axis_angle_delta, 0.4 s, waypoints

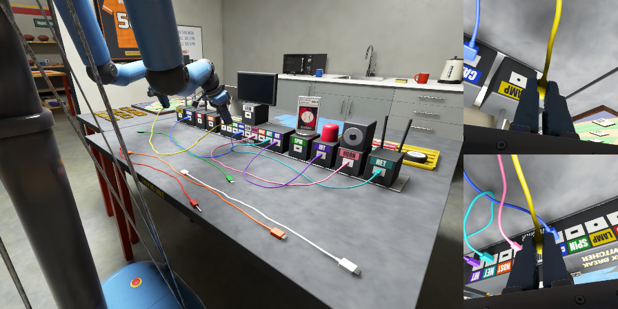R 526 7 120, 40 -12 -91, 28 96 -1, 11. L 524 483 121, 40 18 -90, -41 91 0, 11. Base. Camera -149 -691 377, 65 65 -39, 71 -71 -1

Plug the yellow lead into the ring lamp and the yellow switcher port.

right position: 2.4 6.0 -1.5; rotation: 0.03 0.00 1.00 13.2; gripper: 0.0
left position: 2.5 -0.3 -1.5; rotation: -0.02 -0.01 -1.00 20.0; gripper: 0.0
base: 0.0 0.0 0.0
